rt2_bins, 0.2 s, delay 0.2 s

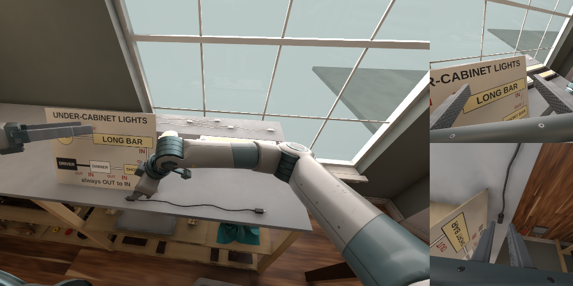R 389 325 67, -4 60 -80, -100 -7 0, 26. L 461 471 274, 76 -55 -35, -45 -83 32, 128. Base. Head 9 42. Camera 136 16 568, 73 11 -68, 15 -99 0

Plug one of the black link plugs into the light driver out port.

0 128 136 118 128 128 128 204 128 128 128 128 128 128 0 128 128 128 128 128
